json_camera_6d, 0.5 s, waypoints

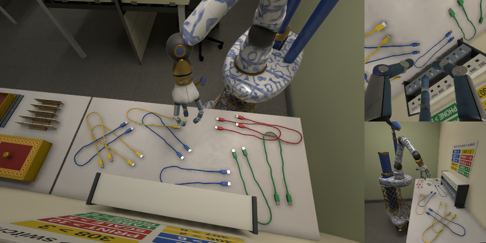R 23 -9 617, 12 78 61, 23 58 -78, 41, tips 0 -35 146, 22 13 147, -22 13 147. Base. Camera 1566, -5 -42 -90
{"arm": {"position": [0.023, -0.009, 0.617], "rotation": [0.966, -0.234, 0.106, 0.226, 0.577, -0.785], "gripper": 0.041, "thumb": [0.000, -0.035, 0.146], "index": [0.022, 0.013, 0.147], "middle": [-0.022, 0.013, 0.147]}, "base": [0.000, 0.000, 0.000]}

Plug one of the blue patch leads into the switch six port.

{"arm": {"position": [-0.020, 0.036, 0.660], "rotation": [0.963, -0.211, -0.166, -0.033, 0.520, -0.854], "gripper": 0.001, "thumb": [0.000, -0.017, 0.144], "index": [0.008, 0.005, 0.142], "middle": [-0.008, 0.005, 0.142]}, "base": [0.000, 0.000, 0.000]}
